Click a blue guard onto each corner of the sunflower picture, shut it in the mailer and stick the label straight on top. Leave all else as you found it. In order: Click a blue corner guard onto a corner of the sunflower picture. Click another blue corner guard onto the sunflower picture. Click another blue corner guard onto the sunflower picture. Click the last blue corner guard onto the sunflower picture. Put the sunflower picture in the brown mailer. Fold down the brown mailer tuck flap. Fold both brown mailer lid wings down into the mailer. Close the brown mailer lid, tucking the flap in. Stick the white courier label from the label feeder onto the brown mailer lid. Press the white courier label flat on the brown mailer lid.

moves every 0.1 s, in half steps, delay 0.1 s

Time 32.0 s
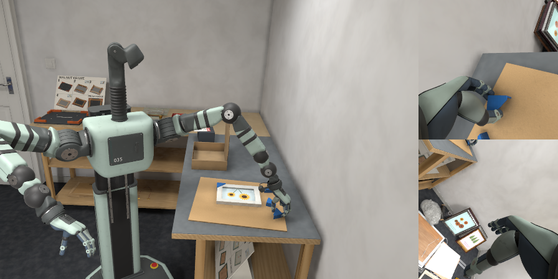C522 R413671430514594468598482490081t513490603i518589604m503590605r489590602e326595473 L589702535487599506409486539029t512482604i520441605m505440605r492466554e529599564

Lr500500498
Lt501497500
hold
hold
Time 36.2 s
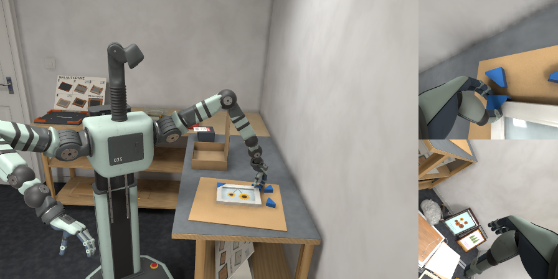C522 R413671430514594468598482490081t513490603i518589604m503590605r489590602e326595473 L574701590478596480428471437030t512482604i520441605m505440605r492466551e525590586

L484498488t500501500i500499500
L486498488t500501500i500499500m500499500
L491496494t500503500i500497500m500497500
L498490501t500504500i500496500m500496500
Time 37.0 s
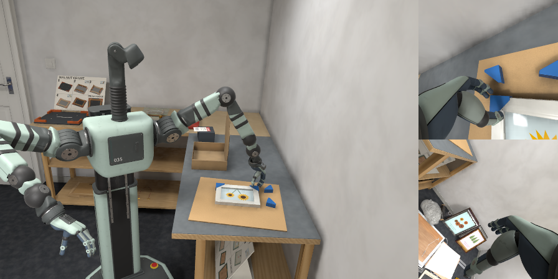C522 R413671430514594468598482490081t513490603i518589604m503590605r489590602e326595473 L572697588478596481428471437039t512487604i520435605m505434605r492466552e522585584

L483492485t501500500r500500503e494488476
L486506490e501498478
L491516496e507508487
L494520499e510514494
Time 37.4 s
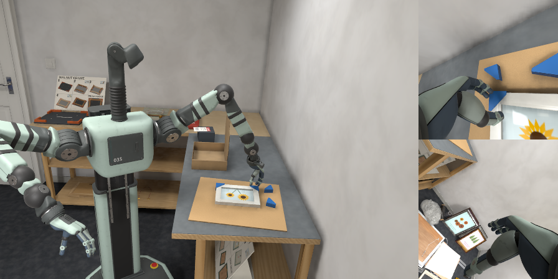C522 R413671430514594468598482490081t513490603i518589604m503590605r489590602e326595473 L568696585478596481428471437040t512487604i520435605m505434605r492466555e522584581

L496522501
L492526498i500498501
L492526498i500497501
L490526498i500495501m501497501
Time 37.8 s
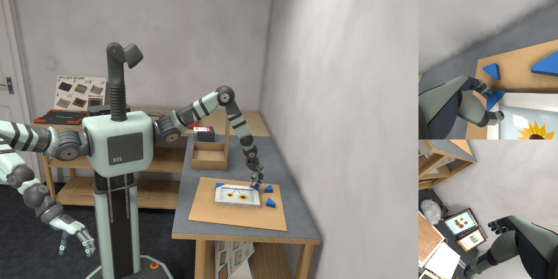C522 R412671430514594468598482490081t513490603i518589604m503590605r489590602e326595473 L569698585481596482427473437037t513487604i520438604m505437604r492466555e523586580

Lm501496502
Li501493502
Lm501495502
Li501492502
Li501491502m501494502
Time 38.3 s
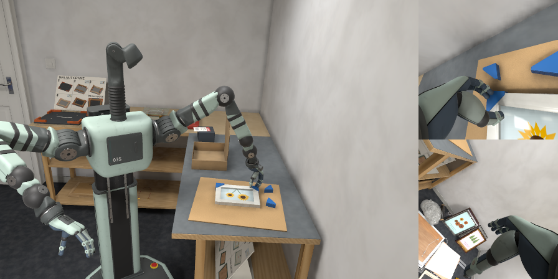C522 R412671430514594468598482490081t513490603i518589604m503590605r489590602e326595473 L569698585481597482427474437037t513487604i520438604m505437604r492466555e523586580

Li501490502m501494503
L492524498t500501500i501489502m501493503
L492510498i501488501m501492502
L494492499494502507500i501488501m501492502
L499476498499510498500t500501500i501489500
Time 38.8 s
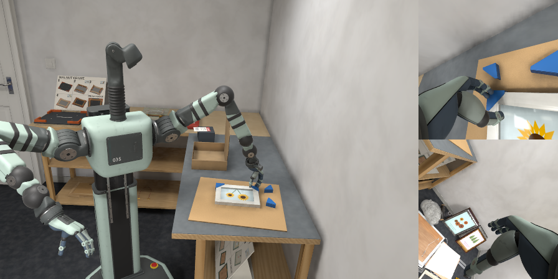C522 R412671430514594468598482490081t513490603i518589604m503590605r489590602e326595473 L568697584480596482427473437041t513487604i520434606m505432606r492466555e522584580

L503460497503520486500
L500462492509538471500i499504499m500503499
L500472484514552458500i499508499m499505498
L501484480518562453500
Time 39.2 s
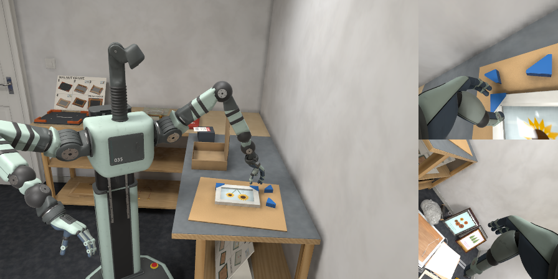C522 R413670430514594468598482490081t513490603i518589604m503590605r489590602e326595473 L569691583491599489413487453047t512488604i520427606m506430606r492466555e518578578

L505490481518564453500i500504500e505506481
L506494483517562457500e514516495
L504494484514560460500e520524526
L504496484514562468500e523530549
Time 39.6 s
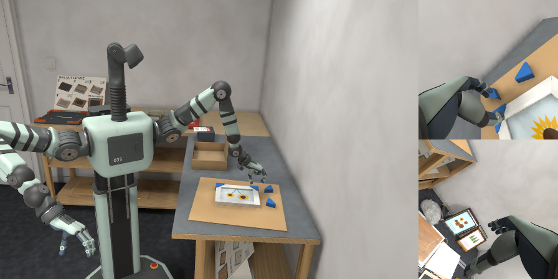C522 R413671430514594468598482490081t513490603i518589604m503590605r489590602e326595473 L571689578520598500402520497042t513488604i520433605m505433605r492466555e520581578

L508496485518566478500e522536551
L512496484520572484500
L513496481523578491500
L514498477526582494500
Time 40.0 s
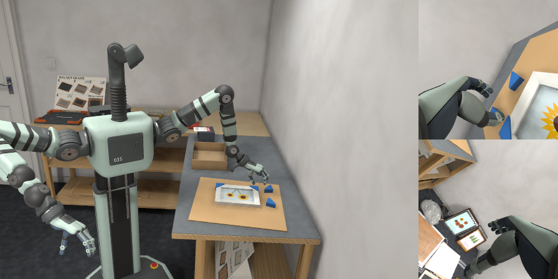C522 R413670430514594468598482490081t513490603i518589604m503590605r489590602e326595473 L573688575534594499416530546042t513488604i520433605m505433605r492466555e524587585

L512498476526584496500
L512498478526582496500
L511498480528580497500
L512498478528580497500e512518495
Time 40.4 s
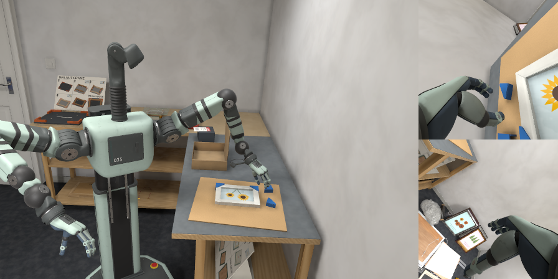C522 R413671430514594468598482490081t513490603i518589604m503590605r489590602e326595473 L576688570535594497459518589042t513488604i520433605m505433605r492466555e526591584

L512498478528580497500e512520495
L512500478527580499500
L512502478529580501500
L512504478529578507500
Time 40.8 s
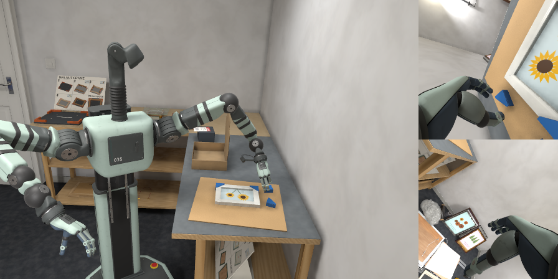C522 R413671430514594468598482490081t513490603i518589604m503590605r489590602e326595473 L579688565534594496516498599042t513488604i520433605m505433605r492466555e529596581

L512506476530576514500
L511510480529572515500
L512510486523562514500
L511508490519552513500e514574518
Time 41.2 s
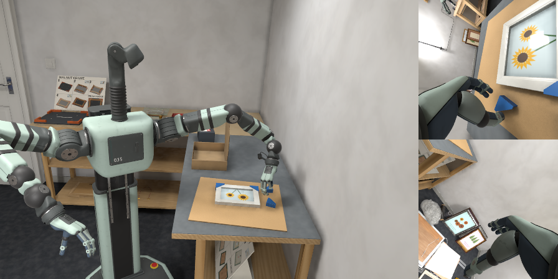C522 R413671430514594468598482490081t513490603i518589604m503590605r489590602e326595473 L581691560524597500566484573042t513488604i520433605m505433605r492466555e534612582

L511506490517548513500e510558502
L508504485515550514500
L505504489510542511500
L500502492504522507500
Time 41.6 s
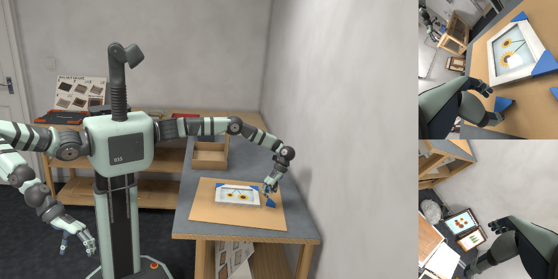C522 R413670430514594468598482490081t513490603i518589604m503590605r489590602e326595473 L584693558515599505589485543042t513488604i520433605m505433605r492466555e536624580

hold
hold
hold
hold
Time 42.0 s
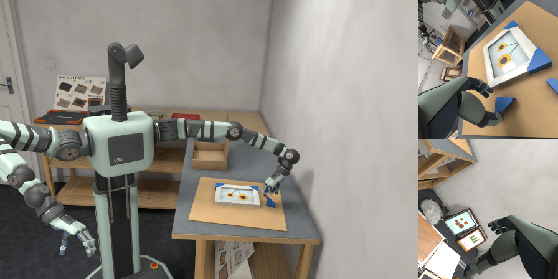C522 R413671430514594468598482490081t513490603i518589604m503590605r489590602e326595473 L584693557513599505591486538042t513488604i520433605m505433605r492466555e536625579

hold
hold
hold
hold
